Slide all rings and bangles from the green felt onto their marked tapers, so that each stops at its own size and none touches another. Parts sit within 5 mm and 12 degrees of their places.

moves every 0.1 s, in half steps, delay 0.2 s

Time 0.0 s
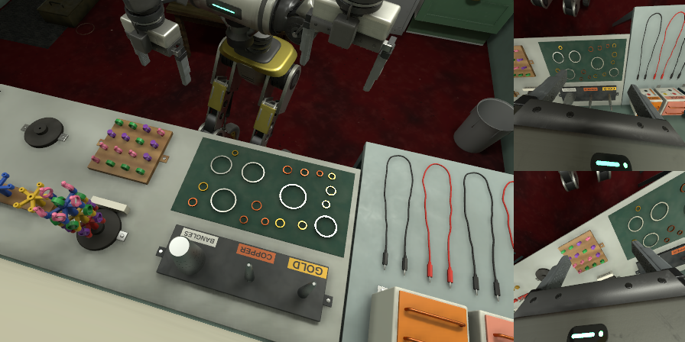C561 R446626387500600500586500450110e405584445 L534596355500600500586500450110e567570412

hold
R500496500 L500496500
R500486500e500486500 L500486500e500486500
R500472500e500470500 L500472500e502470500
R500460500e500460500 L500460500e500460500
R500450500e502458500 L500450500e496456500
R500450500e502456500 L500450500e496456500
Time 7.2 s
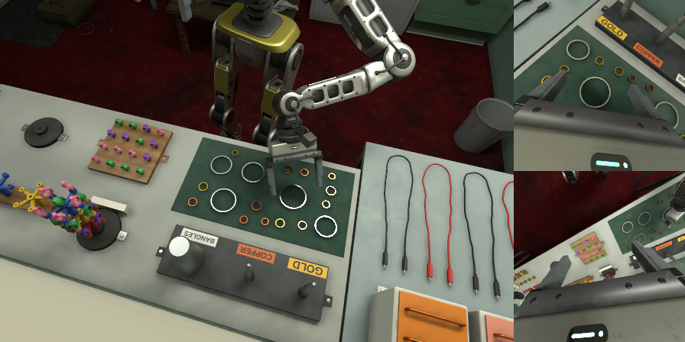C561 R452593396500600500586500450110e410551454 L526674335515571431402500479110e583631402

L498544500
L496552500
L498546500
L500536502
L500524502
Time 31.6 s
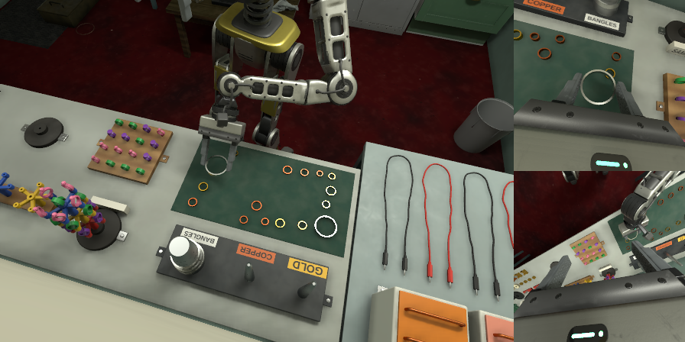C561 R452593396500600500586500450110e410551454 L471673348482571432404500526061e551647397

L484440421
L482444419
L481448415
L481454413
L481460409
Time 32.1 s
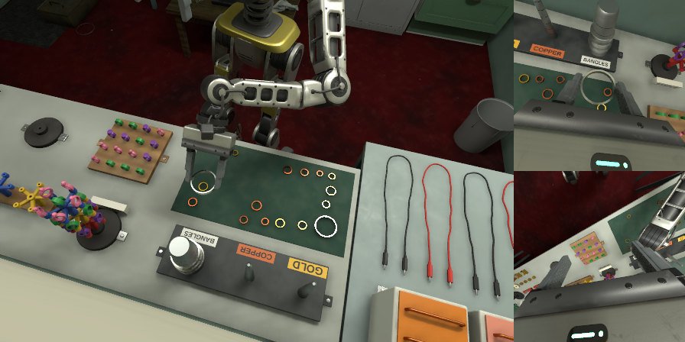C561 R452593396500600500586500450110e410551454 L466657326482571432403500526061e542638387

L481470407
L481480407
L481494411
L484506419
L488510439
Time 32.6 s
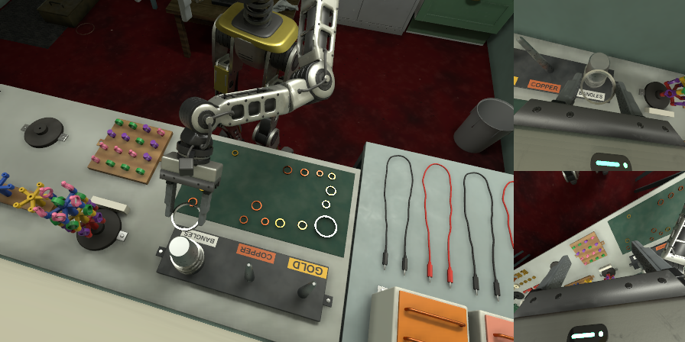C561 R452593396500600500586500450110e410551454 L461650301482571432403500526061e527626381

L492510461
L496506480
hold
hold
hold
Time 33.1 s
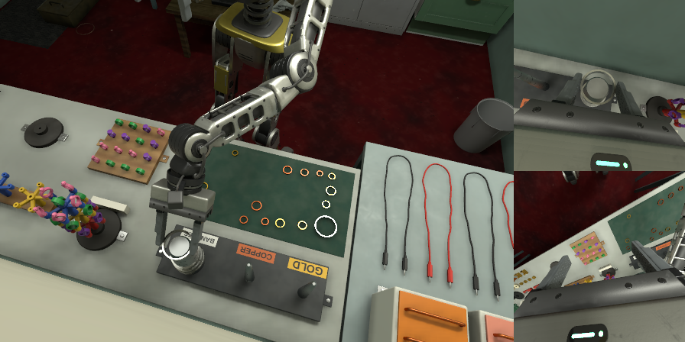C561 R452593396500600500586500450110e410551454 L459651291481571432403500526061e519621381

L500508500
L500514498
L500524500
L502530500
L502536500
L500538500
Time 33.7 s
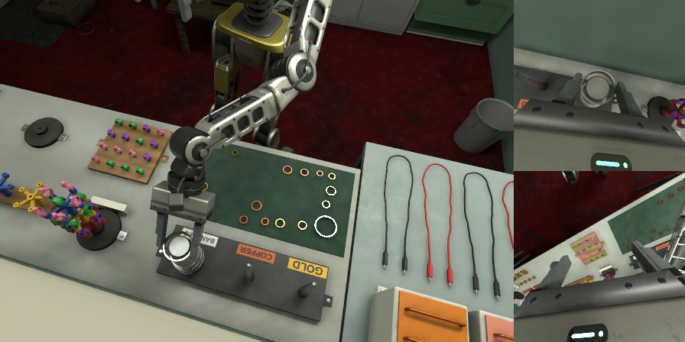C561 R452593396500600500586500450110e410551454 L459655291482571432403500526061e519622381

L500536500
L500528500
L500518500
L500512500
hold
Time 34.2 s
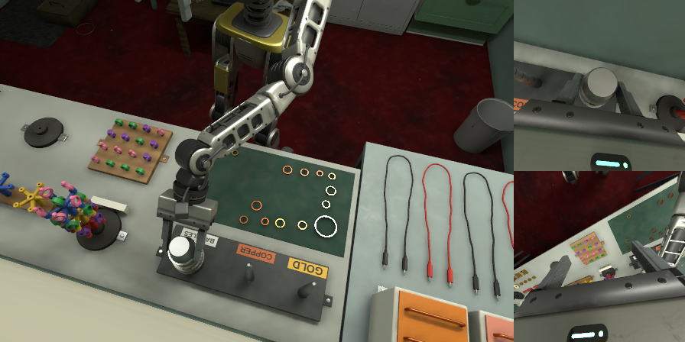C561 R452593396500600500586500450110e410551454 L459664291482571432403500526061e518625383

hold
hold
L500500500500500500510
L500500500500500500508
hold
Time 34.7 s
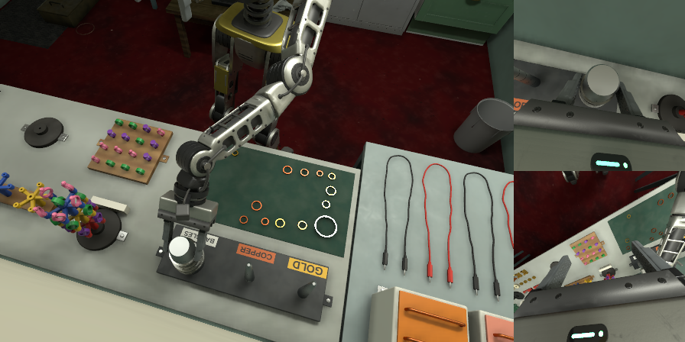C561 R452593396500600500586500450110e410551454 L459665291481571432404500526062e518625383

hold
L505502512
L512502535
L535504551500498500500
L566506556500494500500
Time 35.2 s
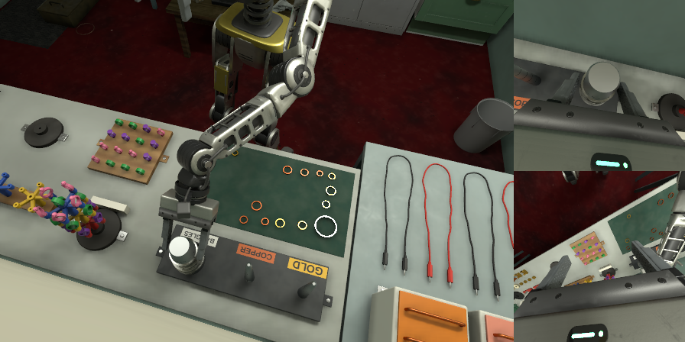C561 R451593396500600500586500450110e410551454 L460666295481571432403500526069e522628383

L589512549500490500500e598542518
L602514536500484500500e593534523
L607516525500480500500
L611518521502480500500
L612518517502480500500
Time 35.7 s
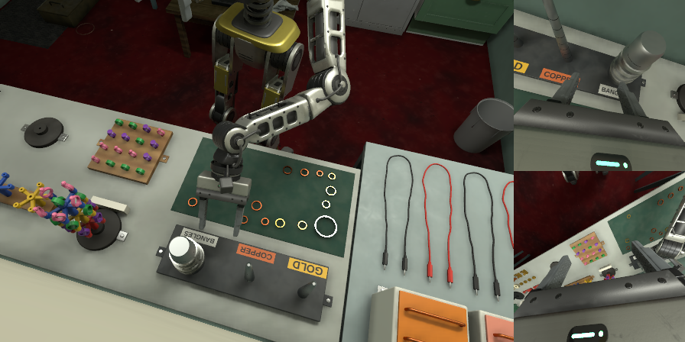C561 R452593396500600500586500450110e410551454 L484669307489570430401500515069e548638388

L612520515500478500500
L610520513500478500500
L610520511500478500500
L610522511500478500500
L608524511500480500500
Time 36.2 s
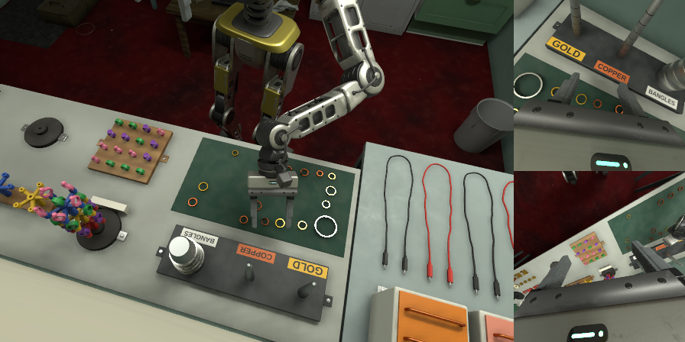C561 R452593396500600500586500450110e410551454 L515674311503571429400500495069e569637395

L603526510500480498500
L597528508502480498500
L581528508502484500500
L557528504500490500500
L532522503500494500500
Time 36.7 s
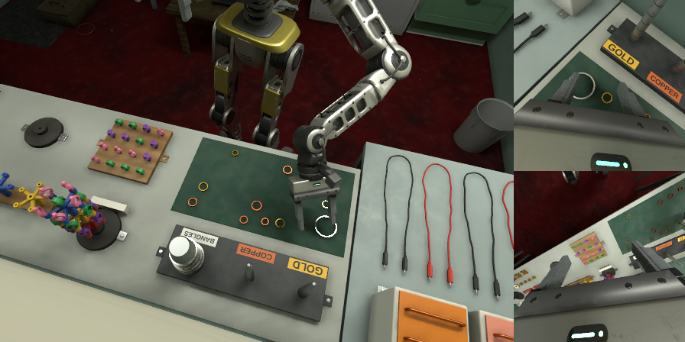C561 R452593396500600500586500450110e410551454 L541681313516571431403500477069e583631402

L512510501
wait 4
L498500500
hold
L498500500
hold
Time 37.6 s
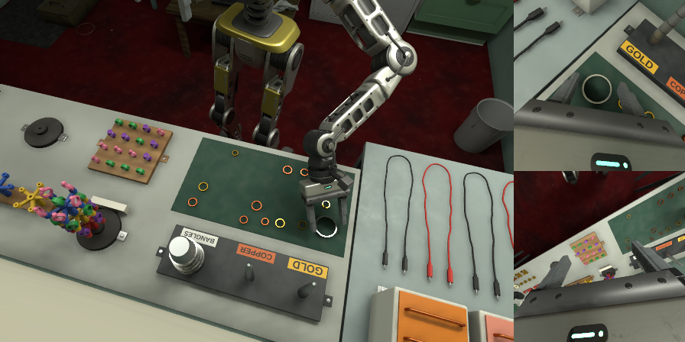C561 R452593396500600500586500450110e410551454 L545684314518571432403500475069e584631403

hold
L500512500
L500522500
L500524500
L500516500
L500508500
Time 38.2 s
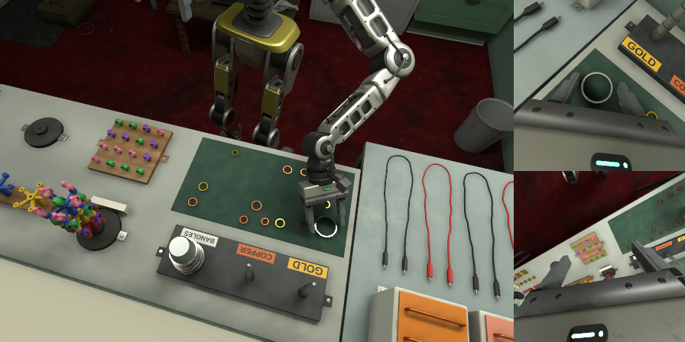C561 R452593396500600500586500450110e410551454 L545687314518571432403500475069e583633403

L500504500
hold
hold
L500500500500500500460
L500500500500500500460
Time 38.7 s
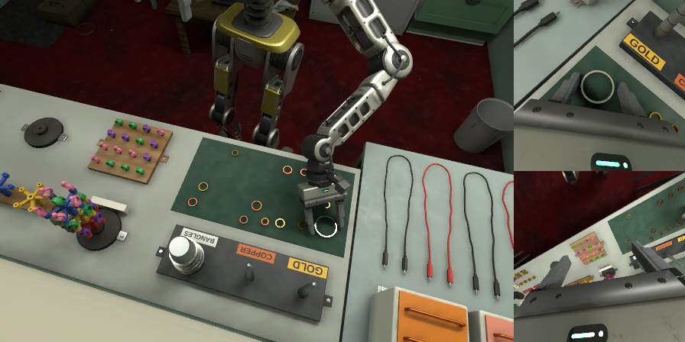C561 R452593396500600500586500450110e410551454 L545689314518571432403500475069e583633403

L500500500500500500460
L500500500500500500490
L498496500500500500490
L490480499500502500490
L477460494500504500500
L454446487500508500500
L434440483500514500500
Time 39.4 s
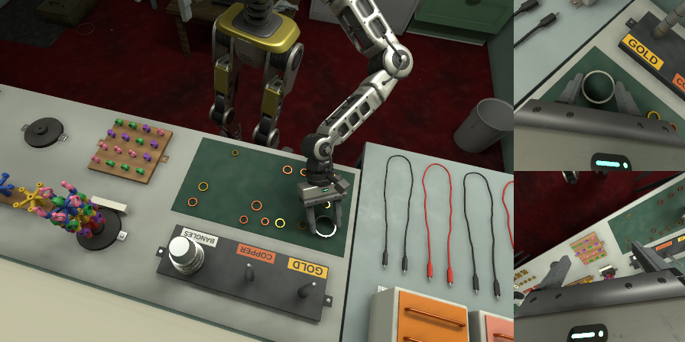C561 R452593396500600500586500450110e410551454 L544686314517571432403500476057e583632402

L420440480500516500500
L413444479498516500500e451514471
L411448477498518500500
L411450475500518500500
L411452475500518500500
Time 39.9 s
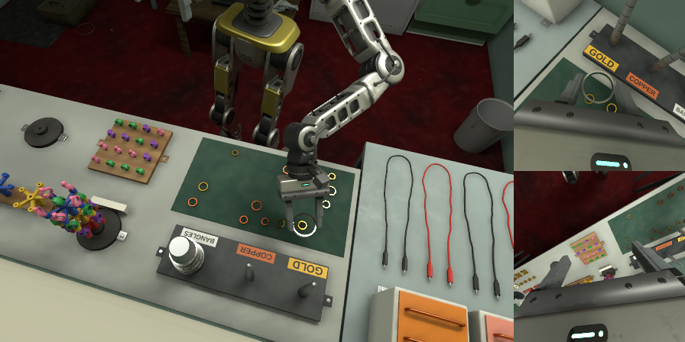C561 R452593396500600500586500450110e410551454 L524670308508571430401500489057e571634395

L407454477500520500500
L405458477500520500500
L405460475500520502500
L405464475498520502500
L405466475498520500500
